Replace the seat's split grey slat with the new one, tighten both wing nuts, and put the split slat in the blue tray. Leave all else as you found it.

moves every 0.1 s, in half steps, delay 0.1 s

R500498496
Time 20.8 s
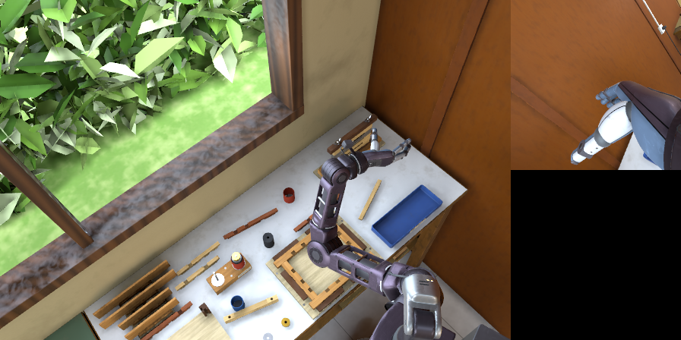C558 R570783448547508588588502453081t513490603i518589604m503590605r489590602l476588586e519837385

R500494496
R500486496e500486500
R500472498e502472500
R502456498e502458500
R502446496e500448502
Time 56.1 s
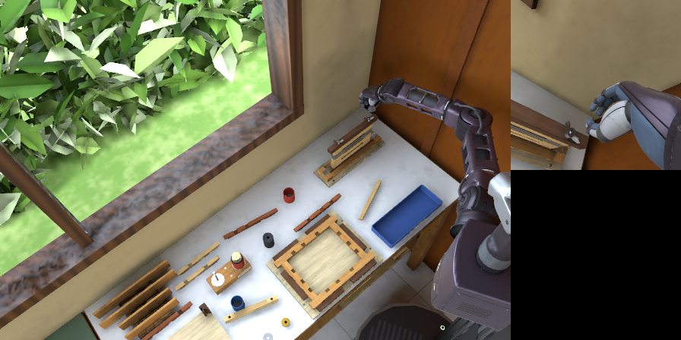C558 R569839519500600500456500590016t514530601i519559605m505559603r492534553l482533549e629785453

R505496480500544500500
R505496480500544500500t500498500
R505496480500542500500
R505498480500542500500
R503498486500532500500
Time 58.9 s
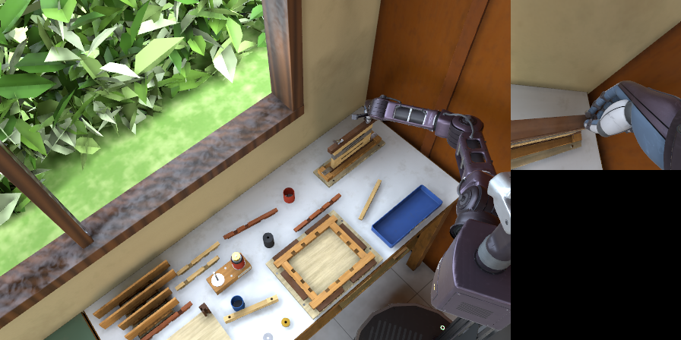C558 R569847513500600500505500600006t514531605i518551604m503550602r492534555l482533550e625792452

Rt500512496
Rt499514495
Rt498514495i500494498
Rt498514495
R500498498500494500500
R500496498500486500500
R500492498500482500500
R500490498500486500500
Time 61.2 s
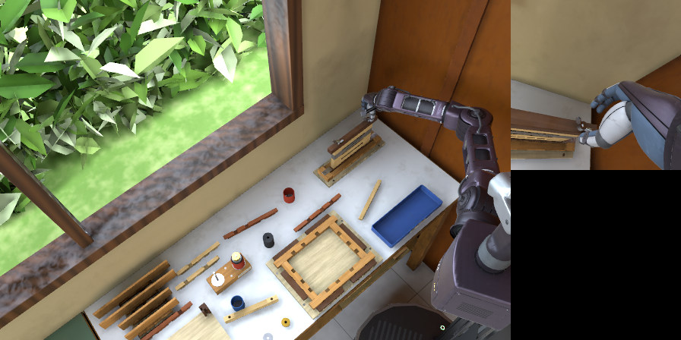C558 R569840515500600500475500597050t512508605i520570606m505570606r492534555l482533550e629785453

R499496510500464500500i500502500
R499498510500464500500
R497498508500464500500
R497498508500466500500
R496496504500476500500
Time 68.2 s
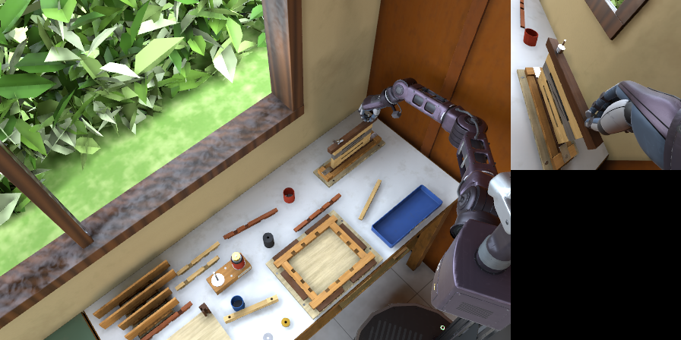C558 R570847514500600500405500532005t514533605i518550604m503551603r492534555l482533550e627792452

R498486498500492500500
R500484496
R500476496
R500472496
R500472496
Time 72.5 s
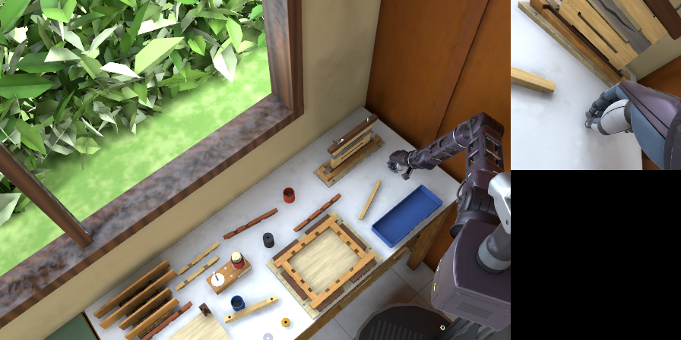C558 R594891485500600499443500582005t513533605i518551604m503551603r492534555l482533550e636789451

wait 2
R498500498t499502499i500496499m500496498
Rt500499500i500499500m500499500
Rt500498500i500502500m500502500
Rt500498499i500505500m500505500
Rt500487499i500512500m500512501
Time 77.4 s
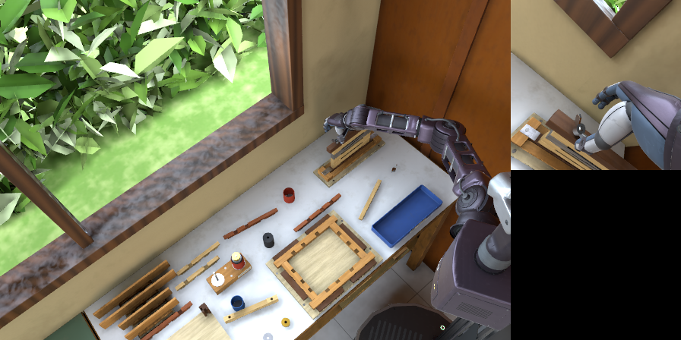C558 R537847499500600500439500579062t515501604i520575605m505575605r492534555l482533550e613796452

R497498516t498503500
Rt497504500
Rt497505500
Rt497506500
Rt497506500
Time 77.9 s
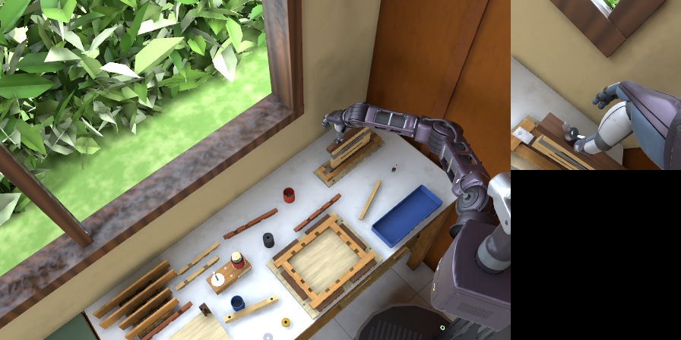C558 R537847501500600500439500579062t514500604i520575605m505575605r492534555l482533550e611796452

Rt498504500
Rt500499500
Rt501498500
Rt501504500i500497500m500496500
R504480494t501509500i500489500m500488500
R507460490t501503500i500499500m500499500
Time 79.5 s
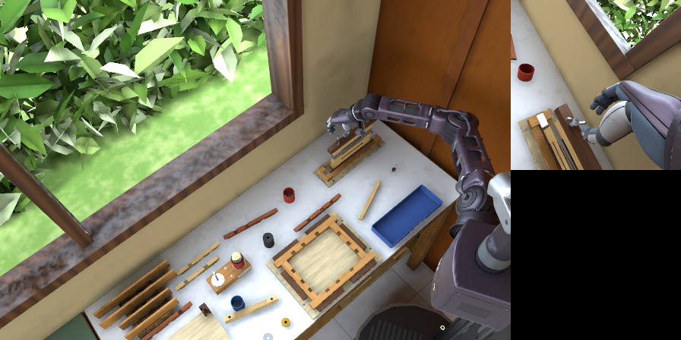C558 R540838493500600500410500543031t513519604i520562605m505562605r492534555l483533550e621789454

hold
hold
R497518490500490498500
R495536482500482498500
R495548484500482500500
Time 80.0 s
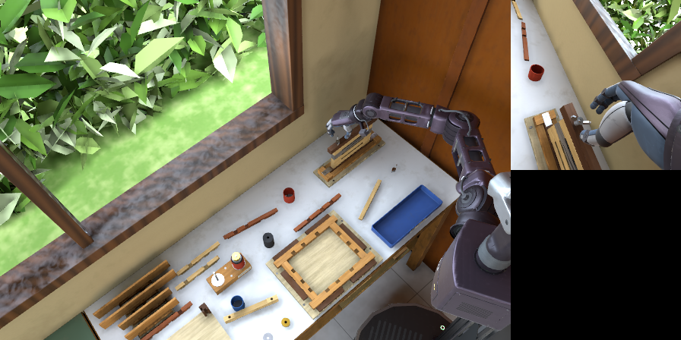C558 R540841491500600500405500532036t513515605i520564605m505564605r492534556l483533550e621790454

R497542490
R500528496
hold
hold
hold
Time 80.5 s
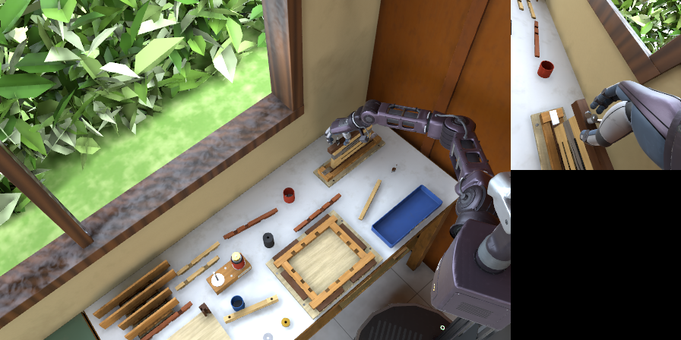C558 R540847491500600500404500529036t513515605i520564605m505564605r492534556l483533550e620793453

hold
hold
hold
R500496498
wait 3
Rt501507500i498494500m498494500
Rt500512501i499496501m498495502
Rt501512500i500492499m499491498
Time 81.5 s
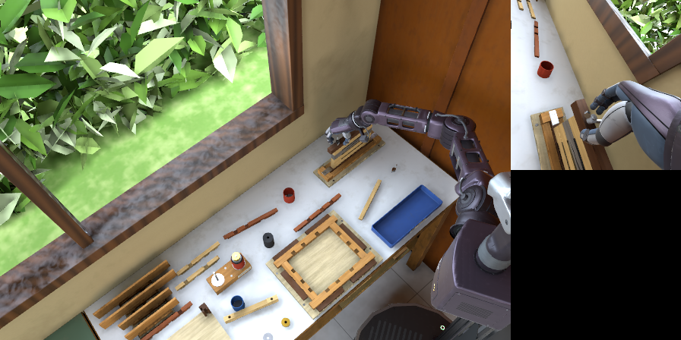C558 R540847491500600500404500529030t513518605i518561605m504561605r492534556l483533550e620793453

Rt501513499i500491498m500491497
Rt502512498i500490497m500491496
Ri499492498m500492497
Rt501508498i499493498m500492497
Rt500512497m501492497
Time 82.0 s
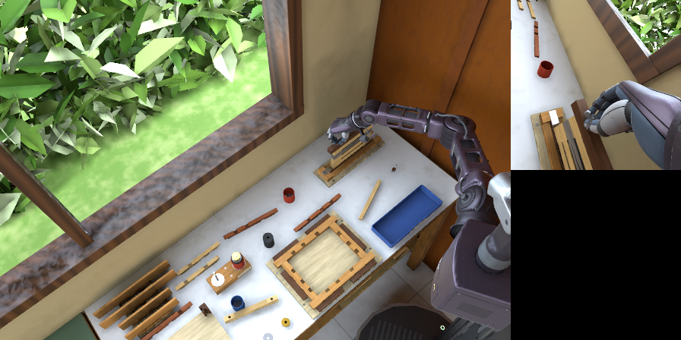C558 R540847491500600500404500529006t515531605i518550603m503549602r492534556l483533550e620793453

Rt500517494i499493498m501492496
Rt499519493
Rt498519493
Rt497520492
hold
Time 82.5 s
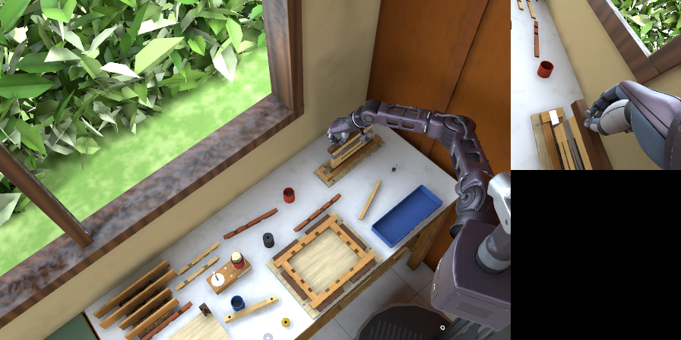C558 R540847491500600500404500529005t515532605i518550604m503550603r492534556l483533550e620793453

R500498496500494500500
R500494496500486500500
R500492498500482500500
R500490498500486500500
R500488498500492500500
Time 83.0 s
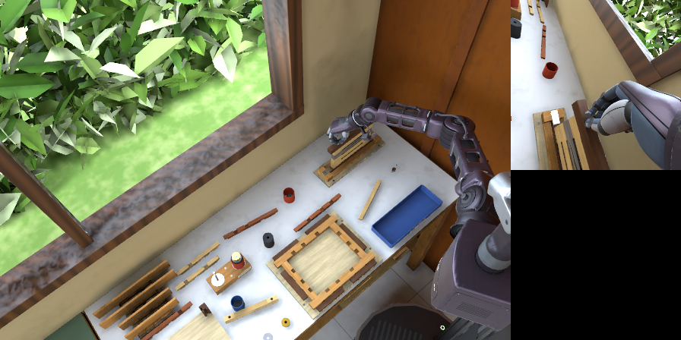C558 R540846491500600500402500521005t513533605i518550604m503551603r492534556l483533550e619793453

R500484496
R500476498
R500472498
R500474498
hold
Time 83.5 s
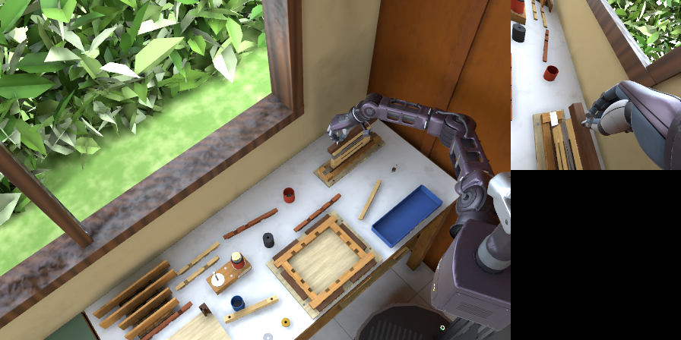C558 R540842491500600500402500518005t513533605i518550604m503551603r492534556l483533550e619791453

R500494496
hold
hold
R514498465500516500500
R528500434500530498500
R537510414500540500500
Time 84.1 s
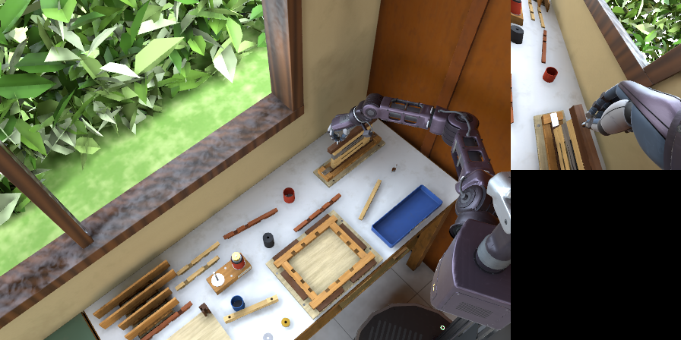C558 R541841488500600500403500524005t513533605i518550604m503551603r492534556l483533550e621790454

R535524418500540500500
R528548430498542500500
R519566447498542500500
R513582457498542500500
R514590463500542500500
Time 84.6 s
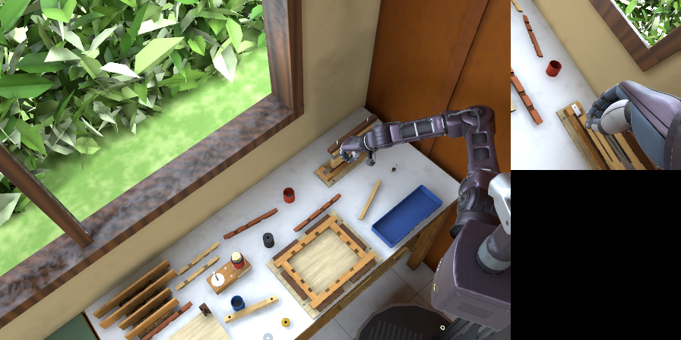C558 R548850471500600500416500554005t513533605i518550604m503551603r492534556l483533550e631783453

R514592465500542500500
R514592465500542500500e488578475
R512596467500538500500e486580469
R510598471502534500500e484582463
R507600480502522500500e484578461
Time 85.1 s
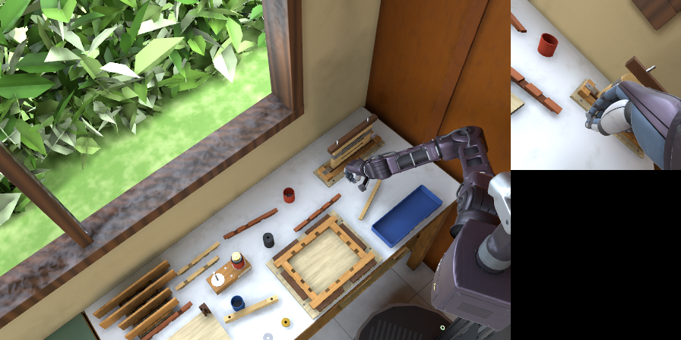C558 R551873464500600499438501579005t513533605i518550604m503551603r492534556l483533550e629800448

R503594490502512500500e484566465
R502574496
R500550498
R500524498
hold
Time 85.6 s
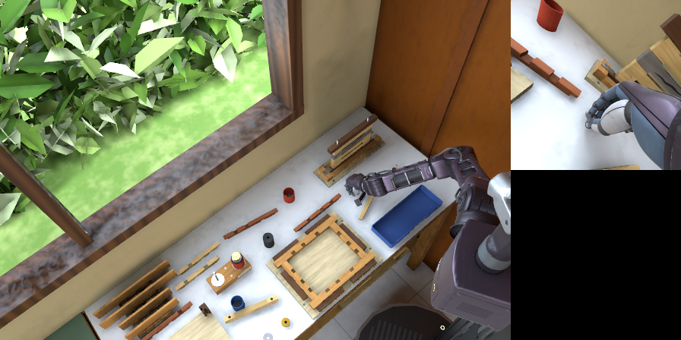C558 R552891462500600500445500583005t513533605i518550604m503551603r492534556l483533550e625814441

hold
hold
Rt498502499i500496499m500495498
R500500498t499500500i500499500m500499500
Rt500498500i500502500m500502500
Rt501498499i500505500m500505500
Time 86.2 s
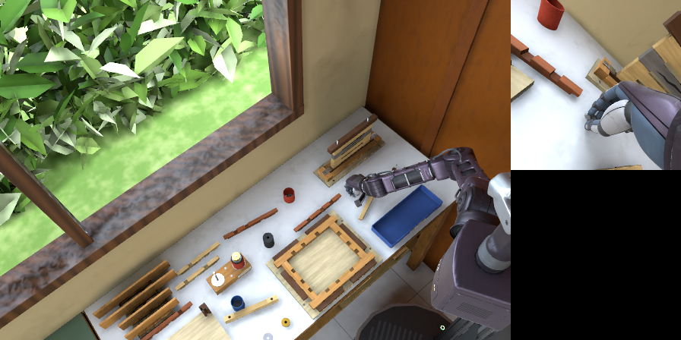C558 R552891462500600500445500583007t512530605i518550604m503551603r492534556l483533550e625815440

Rt501486499i500513501m500512501
Rt500485499i501514501m501515502
Rt500489500i501508501m502508502
Rt500496500i501500500m502500501
R498480500t500498500i501499500m501498500
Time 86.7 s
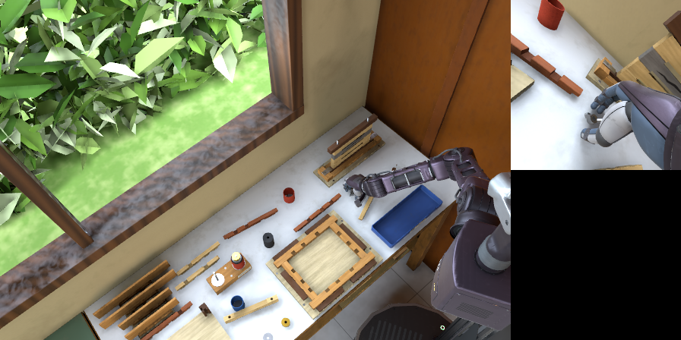C558 R552891462500600500445500583035t513516605i519564605m505564605r492534556l483533550e625815440

R498446500
R500414506
R501398516500498500500m500501500
R502392530
R501390540502496502500
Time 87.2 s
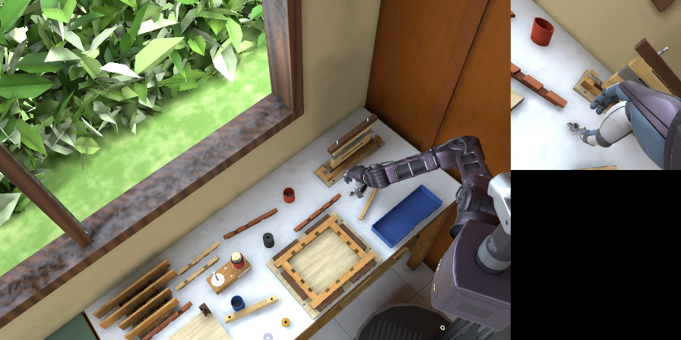C558 R552873465500600500444500583035t513515604i520563605m505564605r492534556l483533550e629804447

R503392546
R503392548502496502500
R501396552500496500500
R502402558500496500500
R503420572502496500500
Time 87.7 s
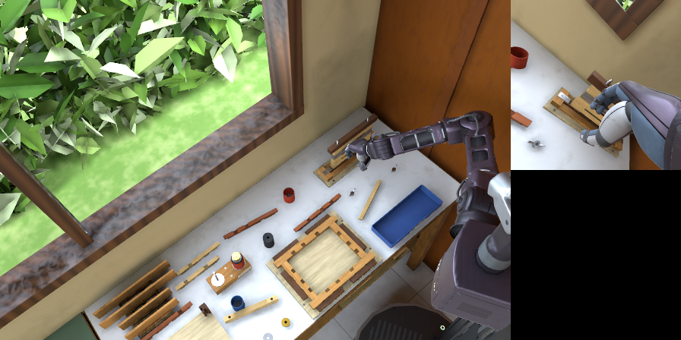C558 R553848477499600501441498581035t513515604i520563605m505564605r492534556l483533550e632784453

R505444586502496502500
R506470598502496502500
R506490602
R503516586502498500500
R502542556502498500500
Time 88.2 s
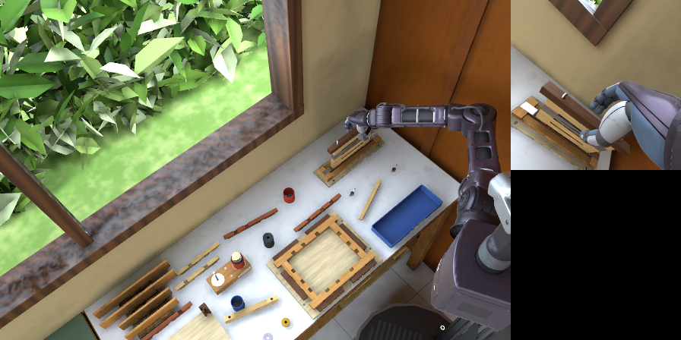C558 R554841497498600502439497580036t513515604i520563605m505564605r492534556l483533550e631781454

R500558526
R498556506
R500540500
R500520496
hold
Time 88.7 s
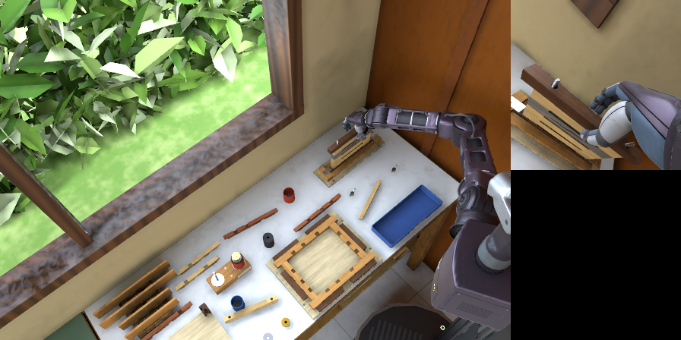C558 R554852503498600502439497579036t513515604i520563605m505564605r492534556l483533550e627791452

hold
hold
Rt500505500i500496500m500495500
hold
Rt500505500i500496500
Rt500504500i500496500m500495500
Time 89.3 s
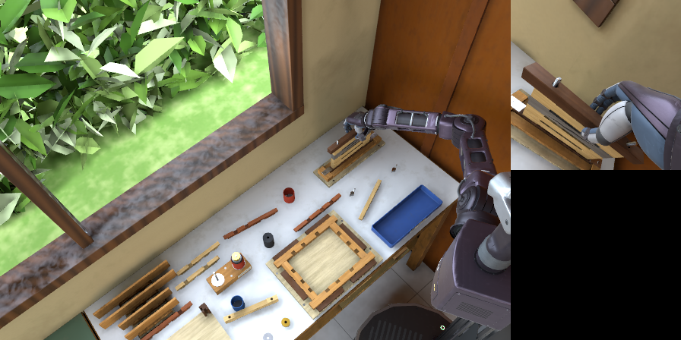C558 R554852503498600503439497579028t513519604i520560605m505560605r492534556l483533550e627791452

Rt500504500i500496500
Rt500504500i500496500m500495500
Rt500504500i500496500m500495500
Rt500504500i500496500m500495500
Rt500499500i500496500m500501500
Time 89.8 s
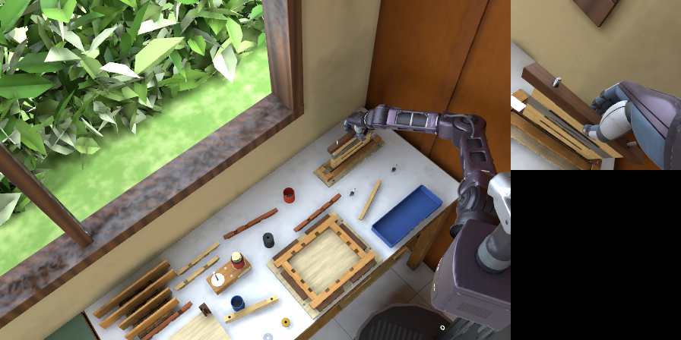C558 R554852503498600503439497579018t513523605i520554605m505553606r492534556l483533550e627791452

Rt500504499i500499500m500499499r500500499
Rt501510497i500498499m500496498r500500498l500500499
Rt501516495i499495498m500493497r500500497l500500498
R500498498t501516495i499494498m500492497
R500490498i499493498r500500497l500500498
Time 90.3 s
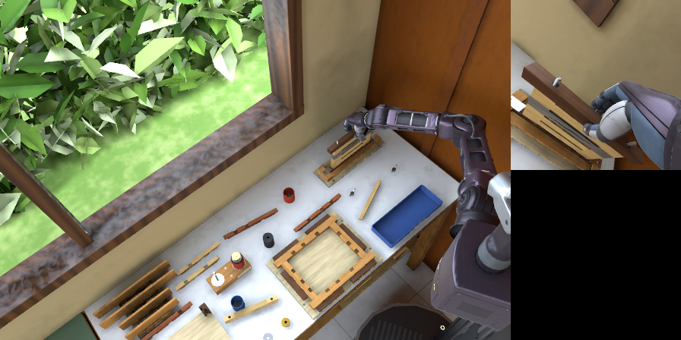C558 R554852503498600503439497579015t513525604i520553605m505553605r492534553l482533548e627791452

R500480498t501514496l500500498
R500466498r500500498
R500458498r500500498l500500498
R500448498
R500448496r500500498l500501498
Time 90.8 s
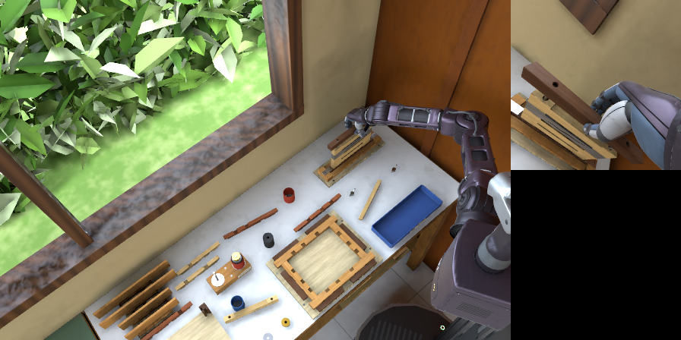C558 R554846503498600503439497579015t513525604i520553605m506553605r492533551l482533545e628788453

R500462496
R500482496
Rr500501499l500501499
hold
hold
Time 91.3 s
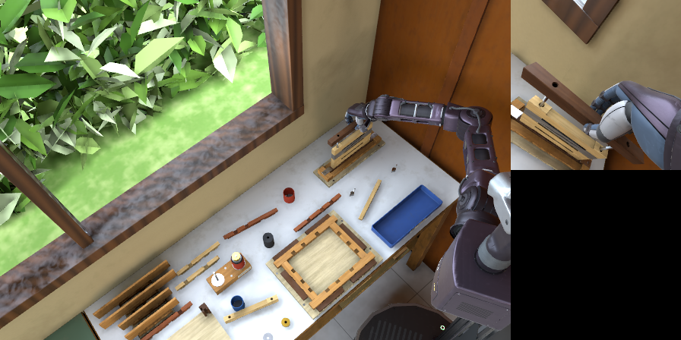C558 R554840503498600503439497579015t513525604i520553605m506553605r492534548l482535543e629784454

R541498481
R578502465r499501499
R599518452
R589544452
R564576464
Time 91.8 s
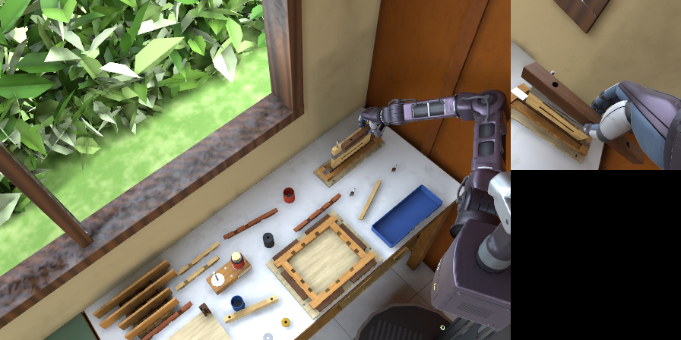C558 R570844496498600503439496579015t513525604i520553605m506553605r491535548l482535543e636764453

R539600478498500500500
R521614487
R515616491
R513614491500500500500
R509608491
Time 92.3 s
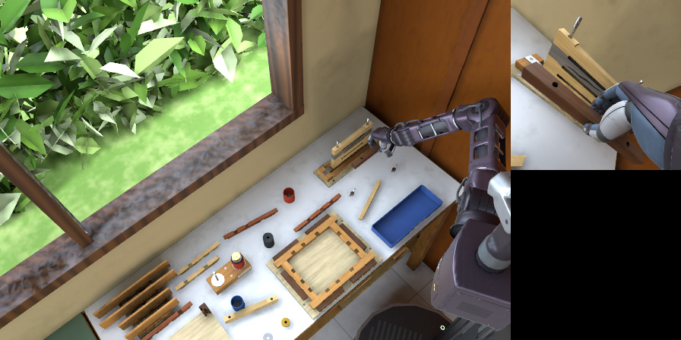C558 R576870493498600502439497579015t513525604i520553605m506553605r491535548l482535543e636780452

R506604494
R502594496e477584481
R500570498e479564483
R498544498
R500522498
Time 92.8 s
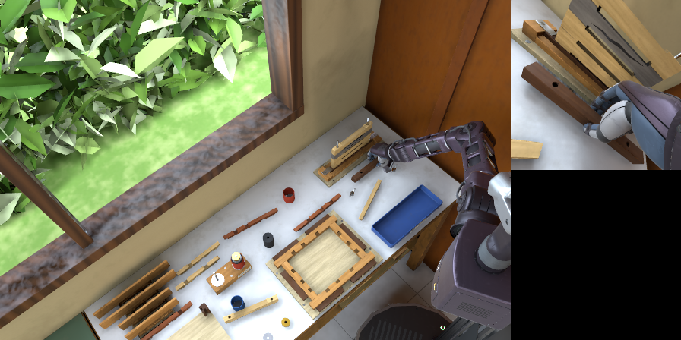C558 R577890492498600502439497579015t513525604i520553605m506553605r491535548l482535543e632798448

hold
hold
hold
Rt501507498i499497499m500496499
R500500498t501500500i500499500m500499500
Rt500498500i500502500m500502500
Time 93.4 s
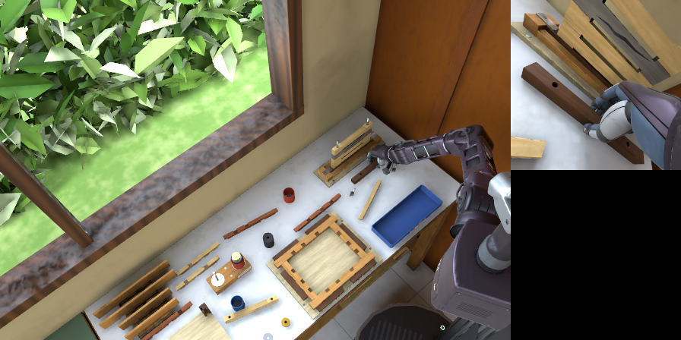C558 R577891492498600502439497579017t513524604i520554605m506553605r491535548l482535543e632799448

Rt500496500i500504500m500504500
Rt499493500i500508500m500508500r500500501l500500501
Rl500500503
Rt500496500i500504500r500499505l500498504
Rt500499500r500499504l500499502
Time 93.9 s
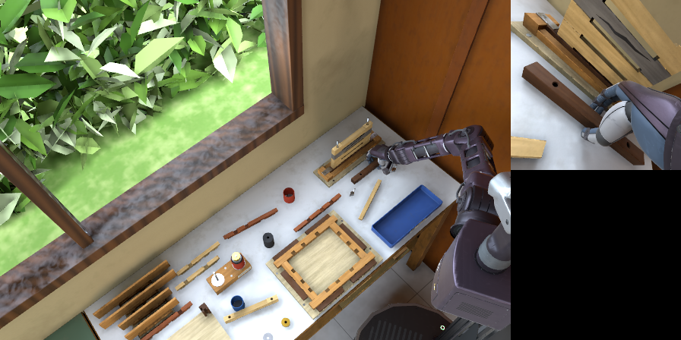C558 R577891492498600502439497579032t513517604i520562605m506561605r491535550l481535546e632799448

R500480498l501498503
R500446498r500500502
R496414496l501499502
R488398495r500500502
R480394493r500500502l500500501
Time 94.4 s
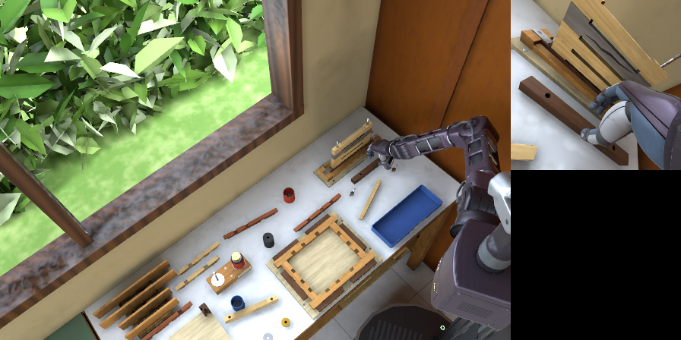C558 R576878492498600503439496579032t513517604i520562605m506562605r491534554l482533549e635788451

R474390494l500500501
R470390494
R464390494
R456404505
R443424524
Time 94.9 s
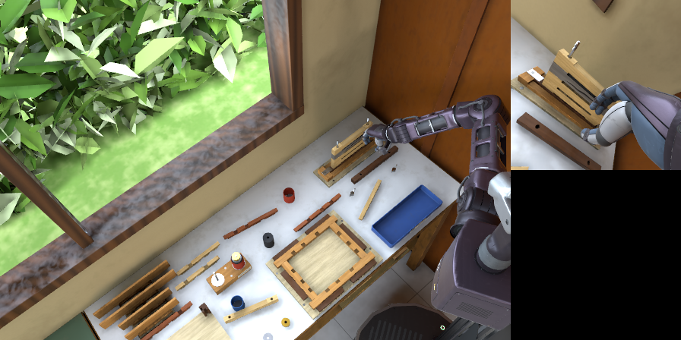C558 R570855492498600503439496579032t513517604i520562605m506562605r491534555l482533550e636773453

R431452544500500500500
R427486557
R441520550
R464548528
R485558511
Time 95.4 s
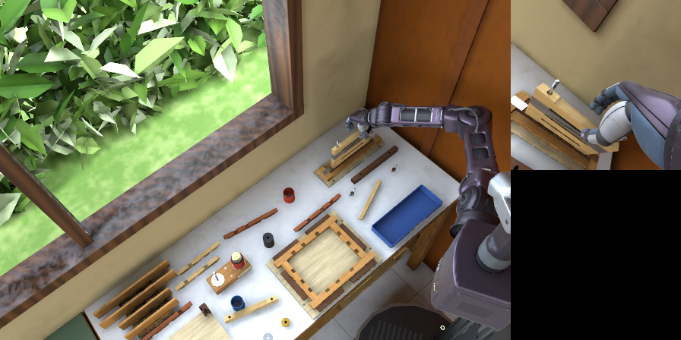C558 R555851503498600502439497579032t513517604i520562605m506562605r491534555l482533550e628787453

R496554500
R500538498
hold
R502506498
hold
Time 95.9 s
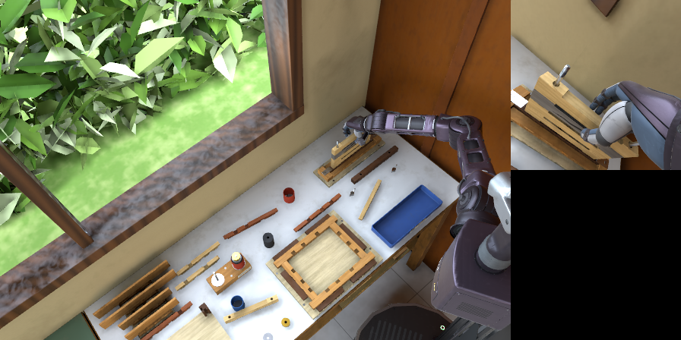C558 R554859503498600502439497579032t513517604i520562605m506562605r491534555l482533550e625793452

hold
Rt500505500i500495500m500495500
hold
Rt500505500i500495500m500495500
Rt500504500i500495500m500495500
Rt500504500i500495500m500495500
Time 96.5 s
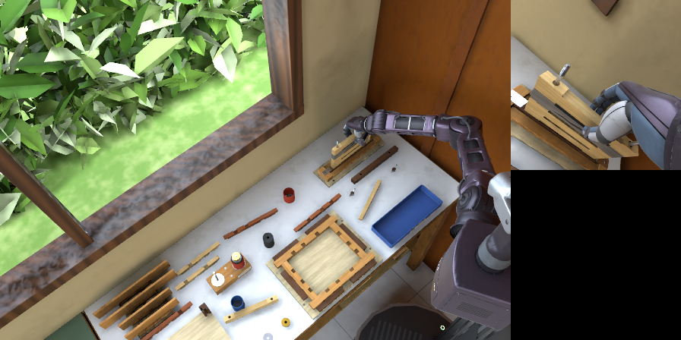C558 R555859503498600503439497579022t513522604i520556605m506557605r491534555l482533550e625793452

Rt500504500i500495500m500494500
Rt500504500i500495500m500494500
Ri500495500m500494500
Rt500503499i500499499m499498499
Rt501509497i499497498m499497497r500500499l500500499
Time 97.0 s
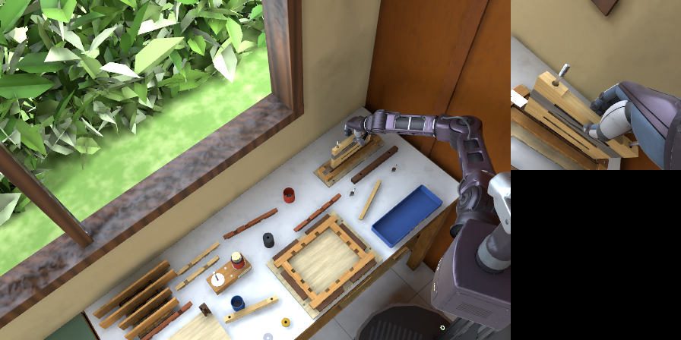C558 R555859503498600503439496579013t513525605i520551606m506550606r491534555l482533550e625792452

Rt501515495i499495498m499495497r500500497l501500498
Rt501516495i499493498m500493497
R500496498l501501498
R500488498m500492497r500500498l501500498
R500478498r500500498
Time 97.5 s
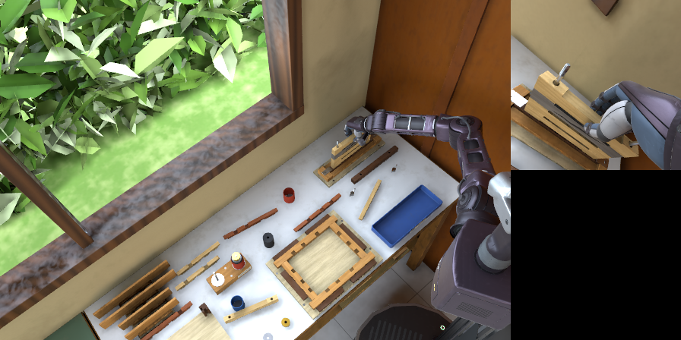C558 R555859503498600502439497579011t513527604i520551605m506551605r491534552l482533547e625792452

R500464498r500500498l500500498
R500452496
R500442496r500500498l500500498
R500436498
R500434498
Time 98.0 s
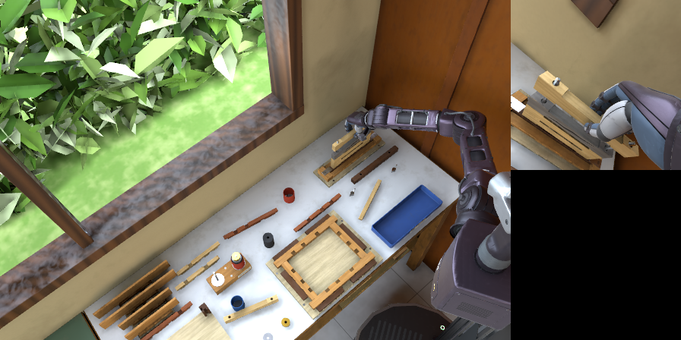C558 R555851503498600503439496579011t513527604i520550605m506550606r492534550l482533545e627787453

R500438498r500501499l500501499
R500458496
hold
hold
Rt502514495m499492496r500501499l500501499
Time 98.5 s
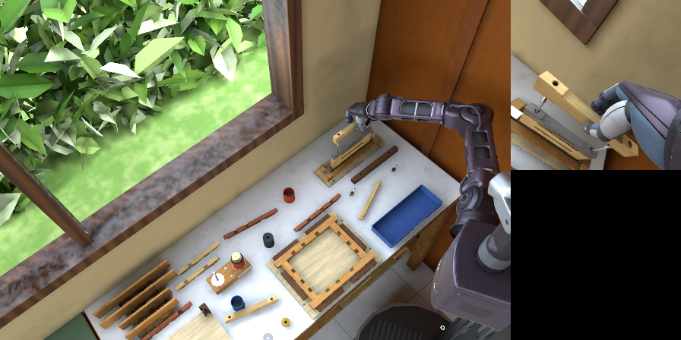C558 R555839503498600503439496579011t513527604i520550605m506551606r492534548l482534544e629781454

R500498498
R519498485
R554498461502500500500
R584508437
R596522426e541386487
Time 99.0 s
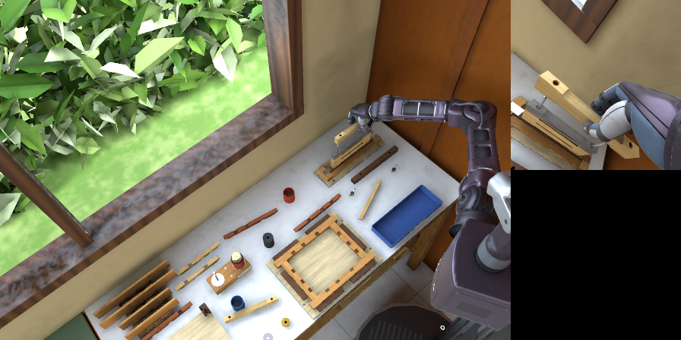C558 R558840501498600503439496579011t513526604i520550605m506550605r492535547l482535543e633776454

R592546428
R582566437
R574582441
R571584445
R571586445500502500500
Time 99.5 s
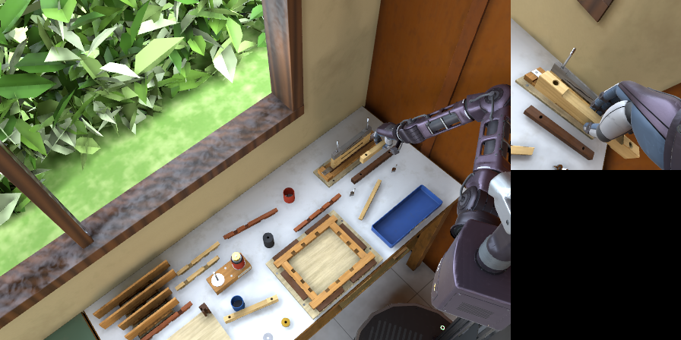C558 R579851485498600504439496579011t513526604i520550605m506550605r492535547l482535543e640760451

R571584445
R567586446
R565586448
R552592459
R532596474
